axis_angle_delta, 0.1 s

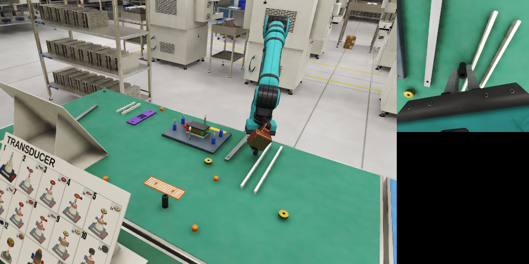R 470 -33 844, 0 0 -100, -16 99 0, 18. Camera 1453 -149 1460, -86 -11 -50, -16 99 6

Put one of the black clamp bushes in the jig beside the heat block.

position: -0.4 -2.8 5.7; rotation: 0.00 0.01 -1.00 4.8; gripper: 0.0
